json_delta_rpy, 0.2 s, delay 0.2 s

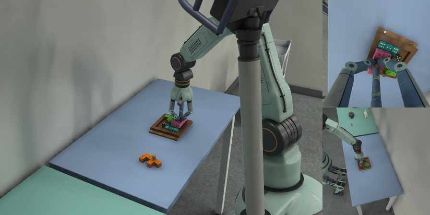R 393 -22 868, 1 -1 -100, 99 16 1, 8, tips 0 -12 146, 11 6 146, -10 6 146. Base. Camera -441 904 1608, 63 -61 -49, -70 -72 0

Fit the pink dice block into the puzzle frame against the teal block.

{"arm": {"position": {"x": 0.8, "y": 0.3, "z": -3.8}, "grip": 0.00}}
